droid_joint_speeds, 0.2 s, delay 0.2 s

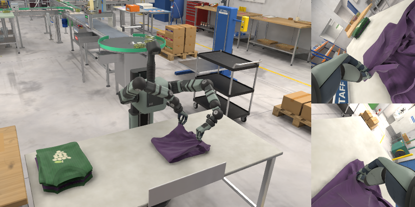R joints 131 6 64 113 27 -16 -60, 352 95 930, 0 -14 -99, 5 99 -14, 0, tips 12 35 104, 18 43 106, 2 41 105, -10 38 102. L joints 114 23 46 66 12 -59 -100, 577 90 927, -1 -13 -99, 7 99 -13, 0, tips 13 -30 106, 18 -42 105, 3 -43 107, -10 -38 102. Torso joints 656. Base. Camera 1806 -936 1925, -79 44 -43, 48 88 2

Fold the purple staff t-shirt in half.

[-0.08, -0.59, -0.03, -0.52, 0.15, -0.20, 0.13, 1.00, 0.000, 0.000, 0.000, 0.000, 0.000, 0.000, 0.000, 0.000, 0.000, 0.000, 0.000, 0.000, -0.33, 0.22, 0.10, -0.22, -0.25, -0.21, -0.12, 1.00, 0.000, 0.000, 0.000, 0.000, 0.000, 0.000, 0.000, 0.000, 0.000, 0.000, 0.000, 0.000, 0.000, 0.000, 0.000, 0.00]
